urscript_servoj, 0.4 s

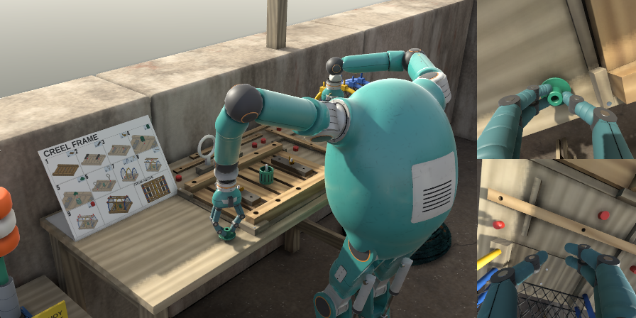R joints 86 61 -74 100 91 -84 19, 475 -202 125, 0 0 -100, 79 62 0, 26, tips 0 -22 145, 12 21 146, -12 21 147. L joints 63 127 -109 135 -103 37 -78, 143 486 28, -1 0 -100, -20 -98 0, 14, tips 0 16 145, 12 -15 146, -12 -16 147. Torso joints 477. Base. Camera -1063 1175 955, 77 -46 -44, -52 -85 0
servoj([1.4994, 1.0710, -1.2870, 1.7532, 1.5850, -1.4683, 0.3387]) # right
rq_move(203) # right
set_thumb([0.000, -0.022, 0.145]) # right
set_index([0.012, 0.021, 0.146]) # right
set_middle([-0.012, 0.021, 0.147]) # right
servoj([1.1033, 2.2111, -1.8966, 2.3519, -1.7950, 0.6454, -1.3615]) # left
rq_move(226) # left
set_thumb([0.000, 0.016, 0.145]) # left
set_index([0.012, -0.015, 0.146]) # left
set_middle([-0.012, -0.016, 0.147]) # left
set_torso([0.477])
set_base([0.000, 0.000, 0.0000])

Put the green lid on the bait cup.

servoj([1.4957, 1.0681, -1.2890, 1.7491, 1.5846, -1.4667, 0.3365]) # right
set_index([0.012, 0.020, 0.146]) # right
set_middle([-0.012, 0.022, 0.147]) # right
servoj([1.2202, 2.1237, -1.6835, 2.3621, -1.6391, 0.9010, -1.2687]) # left
rq_move(255) # left
set_thumb([0.000, 0.004, 0.141]) # left
set_index([0.012, -0.006, 0.143]) # left
set_middle([-0.012, -0.006, 0.143]) # left
set_torso([0.478])
